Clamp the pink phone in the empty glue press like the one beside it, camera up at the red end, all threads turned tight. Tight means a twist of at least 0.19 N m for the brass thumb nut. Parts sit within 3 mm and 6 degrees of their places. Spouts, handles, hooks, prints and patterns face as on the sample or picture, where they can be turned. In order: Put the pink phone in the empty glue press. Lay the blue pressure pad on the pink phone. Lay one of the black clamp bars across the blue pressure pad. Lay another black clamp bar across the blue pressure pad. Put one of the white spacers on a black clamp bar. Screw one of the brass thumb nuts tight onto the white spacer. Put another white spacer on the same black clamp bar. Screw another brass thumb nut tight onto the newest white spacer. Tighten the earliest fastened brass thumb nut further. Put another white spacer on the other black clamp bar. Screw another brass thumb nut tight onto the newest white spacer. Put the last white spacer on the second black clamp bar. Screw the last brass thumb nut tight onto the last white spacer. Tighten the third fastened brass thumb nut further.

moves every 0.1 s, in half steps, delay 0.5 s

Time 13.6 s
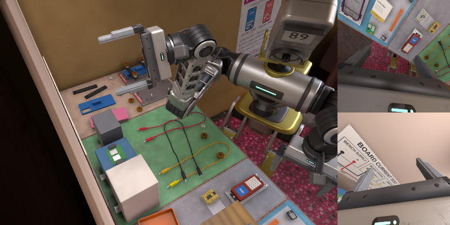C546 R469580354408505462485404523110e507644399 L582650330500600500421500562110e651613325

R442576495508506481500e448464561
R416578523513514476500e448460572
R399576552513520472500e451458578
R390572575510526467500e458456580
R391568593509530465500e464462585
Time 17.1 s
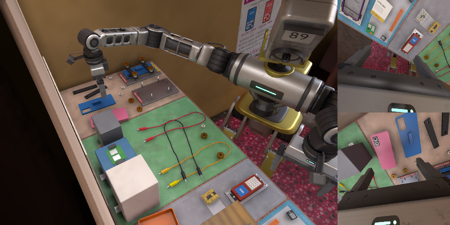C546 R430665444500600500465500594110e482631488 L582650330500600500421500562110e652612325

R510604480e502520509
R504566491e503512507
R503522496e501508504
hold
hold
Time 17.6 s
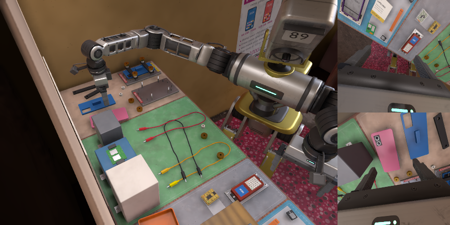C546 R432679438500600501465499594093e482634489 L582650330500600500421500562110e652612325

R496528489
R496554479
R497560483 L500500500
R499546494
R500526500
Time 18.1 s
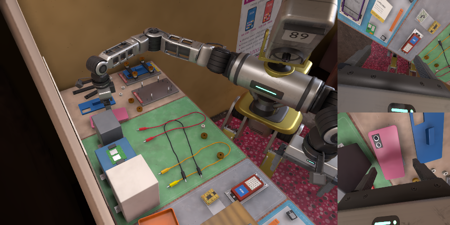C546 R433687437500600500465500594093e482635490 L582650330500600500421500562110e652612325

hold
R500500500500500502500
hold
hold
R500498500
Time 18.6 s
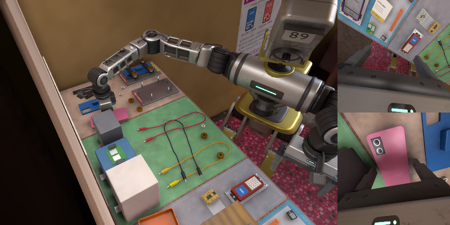C546 R433699434500600501465499594093e481637487 L582650330500600500421500562110e652612325

R500496500
hold
hold
hold
R500500500500500500477
hold
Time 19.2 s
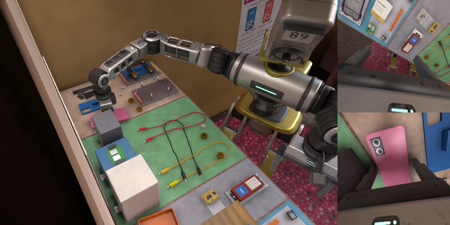C546 R433699434499600501465499594093e481637487 L582650330500600500421500562110e652612325

hold
hold
R500490500
R500470500
R507442505498498500500
R523420519500494500500
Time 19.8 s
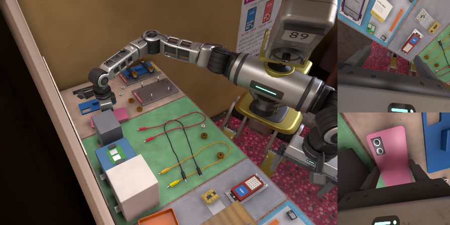C546 R433699434499600501465499594074e481637487 L582650330500600500421500562110e652612325

R544424539500492500500
R563450557500494500500
R574476569500494500500
R580492574500494500500
R582498574500492500500e560564570
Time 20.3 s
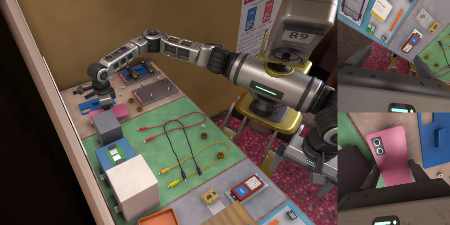C546 R435689436500600500463500593075e482637490 L582650330500600500421500562110e652612325

R582500573500492498500e560562560
R582500571500492498500e566548557
R582498573500494498500e576528559
R582498574500492500500e590514562
R582502574500492500500e601498560
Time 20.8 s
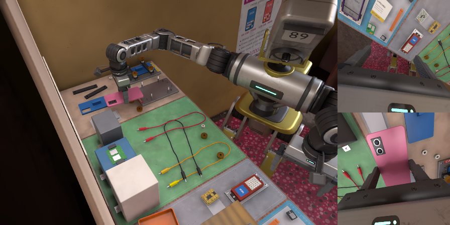C546 R453682454499600500457500590075e495648510 L582650330500600500421500562110e652612325

R571512564502494498500e596488551
R552522547502494498500e584482540
R532522526e555484523
R514510511
hold
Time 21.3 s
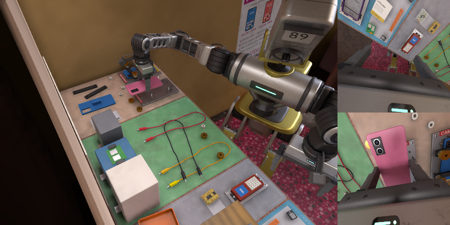C546 R472682471499600499452500587075e511655522 L582650330500600500421500562110e652612325

hold
R500498500
R498500502
R495502503e505490505
R495510503e507482505
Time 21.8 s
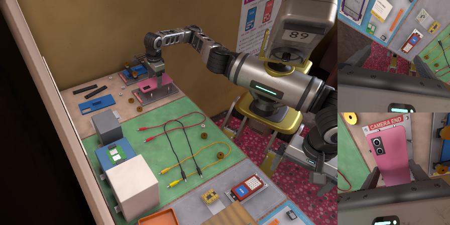C546 R482687480499600500449500586075e529653531 L582650330500600500421500562110e652612325

R500520502e511476506
R500528500e515472509
R500530500e511476506
R500526500
R500518500
R500512500
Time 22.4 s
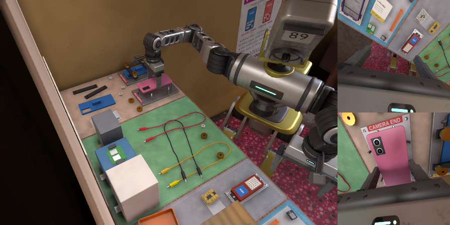C546 R482688480499600500449500586075e529651531 L582650330500600500421500562110e652613325

R500510500
R500512500500500500500
R500510500
hold
R500500500
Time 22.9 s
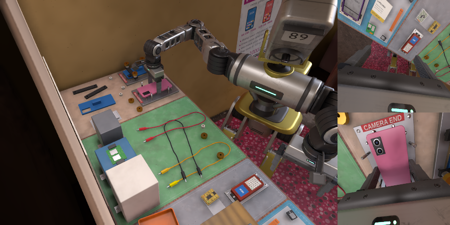C546 R482696480499600500449500586075e531646532 L582650330500600500421500562110e652613325

hold
hold
R500502500498500500512
hold
hold
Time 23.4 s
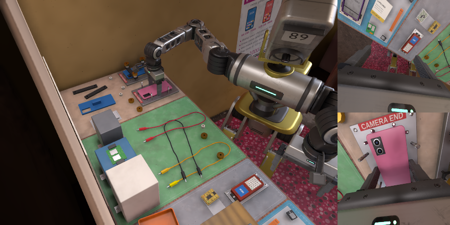C546 R482698480499600500449500586075e532646532 L582650330500600500421500562110e652613325

hold
R500490500
R500474500
R500454500
R500438500
R479436494e473476493 Le500498500
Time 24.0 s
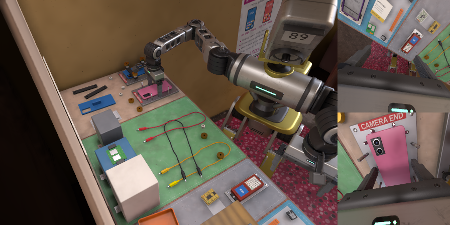C546 R482699480500600499449500586087e532646532 L582650330500600500421500562110e652613325

R445448481500502500500e441472481
R418466472e417478468
R404486468e408492458
R400496469502502500500
R398500468
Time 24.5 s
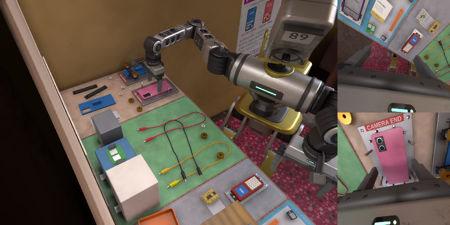C546 R482690480499600499449500586087e531645532 L582650330500600500421500562110e652613325

R398500468
R396500468500502502500
R396502466
R398502468
R398502468502502502500
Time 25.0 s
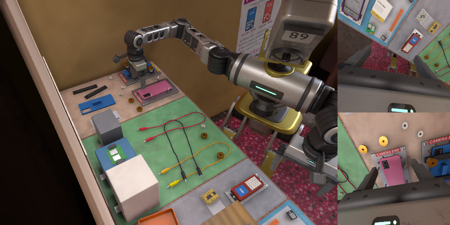C546 R458682472500600500450500587087e507640521 L582650330500600500421500562110e652612325

R396506468
R411516473502502502500
R438530482e470498435 Le498500500
R463528493
R482514499
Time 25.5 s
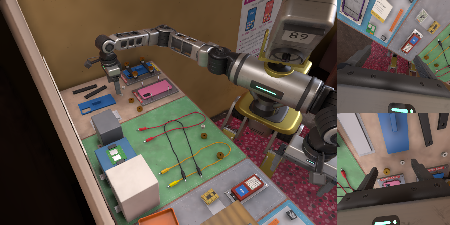C546 R434682464500600499451501587087e491642506 L582650330500600500421500562110e652612325

hold
R500500502500500500500
hold
R500500500
R500504500500502500460
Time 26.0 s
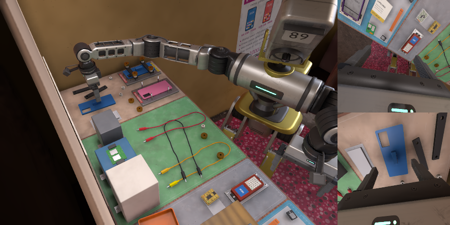C546 R415687458500600500452500588087e480642486 L582650330500600500421500562110e652612325

R500512502500502500460
R498520502500500500465
R498528502500500500500
R498534500
R500536502
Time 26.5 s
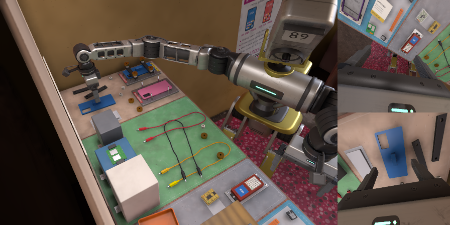C546 R414687458500600500452500588084e480643486 L582650330500600500421500562110e652612325

R500534502
R500528500
R500518500
R500508500
hold
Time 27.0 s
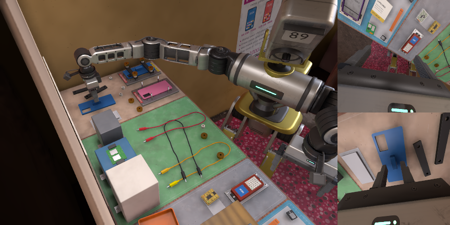C546 R414694458500600500453500588034e480645486 L582650330500600500421500562110e652612325

hold
R500500500500502500466
hold
R500500500500500500500
hold
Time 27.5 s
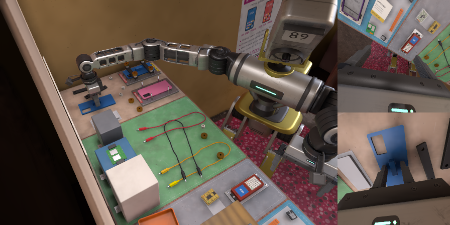C546 R414699459500600500453500588034e480646487 L582650330500600500421500562110e652612325

R500488500
R500470500
R506446501
R517424505
R540424514500498500500
R565442521
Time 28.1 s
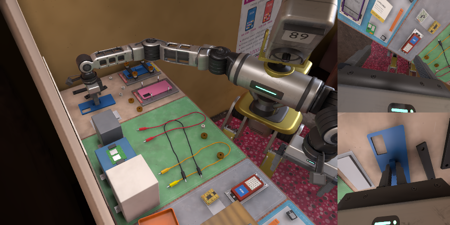C546 R414699459500600500453500589013e480645487 L582650330500600500421500562110e652612325

R585468526500498500500
R594488528
R598498531500498498500
R600500531e561500575
R600502529498498498500
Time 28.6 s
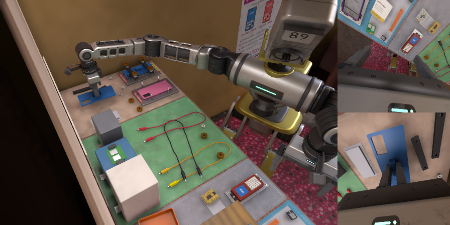C546 R420683460499600500453500588013e484642495 L582650330500600500421500562110e652612325

R598502529498498498500
R598502531500498498500
R598502531500498498500
R598502529e583486546
R598506529500498498500e588482541
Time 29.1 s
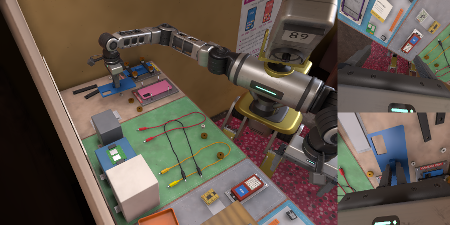C546 R442680468499600501452499587013e497641512 L582650330500600500421500562110e652612325

R585514524500496498500e582478532
R562524518e567482523
R537524511
R515514505
hold
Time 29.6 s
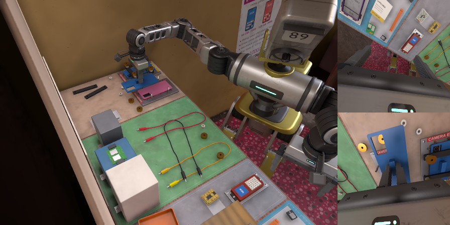C546 R470681476499600500450499587013e522639529 L582650330500600500421500562110e652612325

R500500500
hold
R500502500
R500504500498500500500
R500512502
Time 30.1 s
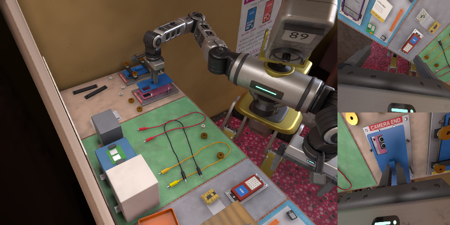C546 R482685480500600500449499586013e531637532 L582650330500600500421500562110e652612325

R500522502
R500530500
R500534500
R500528500
R500518500
R500512500
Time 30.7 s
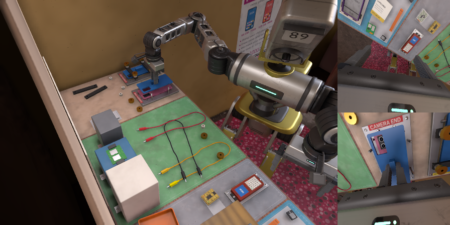C546 R482688480500600499449501586013e532637532 L582650330500600500421500562110e652612325

R500508500
R500504500
hold
hold
R500502500500500500521
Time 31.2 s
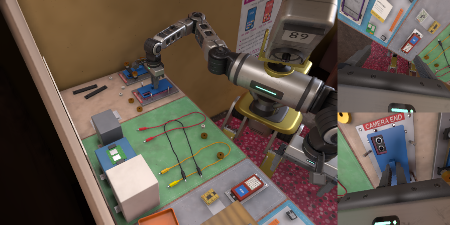C546 R482694480500600499449500586013e532637532 L582650330500600500421500562110e652612325

hold
hold
hold
R500490498
R500474500
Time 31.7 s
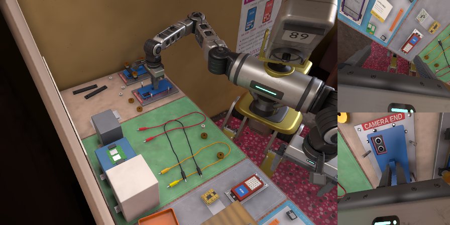C546 R482695480500600500449500586031e532637532 L582650330500600500421500562110e652612325

R490460500
R473448501500498502500e479506494
R447454498500494502500e458508488
R423474500498492502500
R404490500498492500500
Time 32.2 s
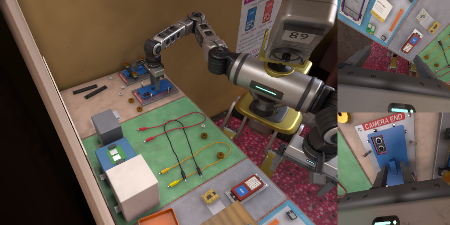C546 R482692480500600500449500586034e532637532 L582650330500600500421500562110e652612325

R398498501500490502500
R396500501500490502500
R398500501499490504500
R398502501499492504500
R398500499499492504500
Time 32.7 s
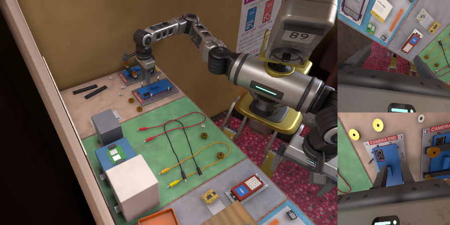C546 R466683480500600499444501583034e520637528 L582650330500600500421500562110e652612325

R396500501500490502500
R396500501500490502500
R398504501499492504500
R402506500501492504500
R414514500501492504500
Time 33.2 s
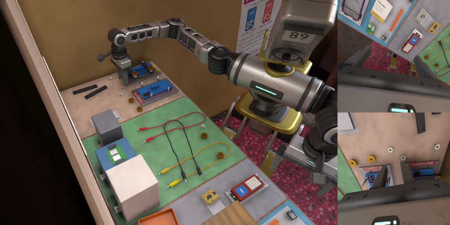C546 R442683480498600497438501579034e506638520 L582650330500600500421500562110e652612325

R439528501499492504500
R461530503
R481518503502498502500
hold
hold
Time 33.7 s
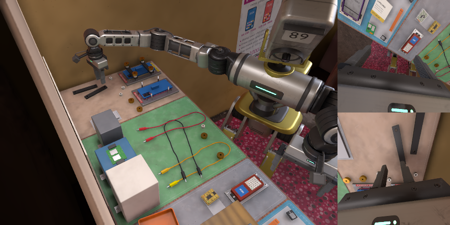C546 R416684480498600496432501573034e488642501 L582650330500600500421500562110e652612325

R498528502
R496556499500502500500
R498562500
R500546500
R500524502
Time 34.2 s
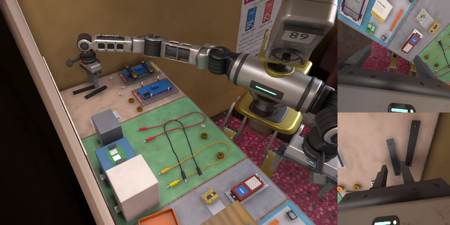C546 R409689480496600496430500571034e482644490 L582650330500600500421500562110e652612325

hold
hold
hold
hold
R500500500500500500466
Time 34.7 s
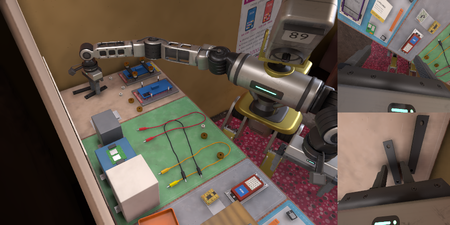C546 R408701480496600496430500572034e482647491 L582650330500600500421500562110e652612325

hold
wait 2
R500496500
R500480500
R502458498500494500500
R514432499502476500500
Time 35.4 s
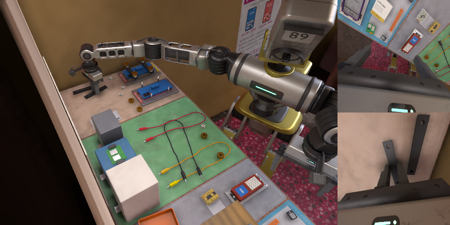C546 R408701480496600496430500572019e482647490 L582650330500600500421500562110e652612325

R531416498502458500500
R558430497500448500500
R581456493500446498500
R597480492500446498500
R606494490500446498500e565486577 Le500500500
R608502488500446498500
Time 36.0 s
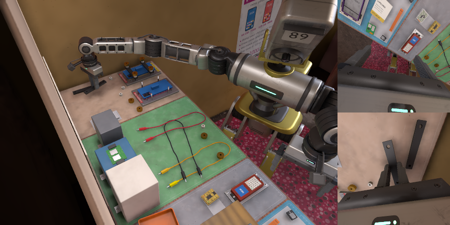C546 R410690480496600496422499563019e483645492 L582650330500600500421500562110e652612325

R608504488498446498500
R608502490499446496500
R608500490498446498500
R608504488498444498500
R604508489498446498500
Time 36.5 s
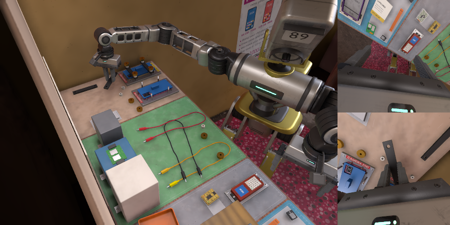C546 R436682477498600496401498514019e499640514 L582650330500600500421500562110e652612325

R583518491498454498500e548506525
R558528493498464498500
R529524495498478498500
hold
hold
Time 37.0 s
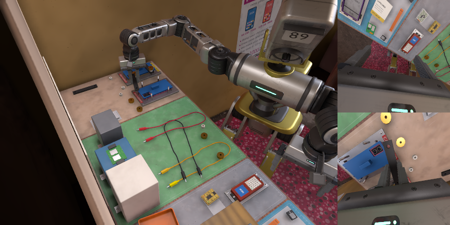C546 R462682475501600496405499469019e513637524 L582650330500600500421500562110e652612325

hold
hold
R500502500
R500506500
R500510502
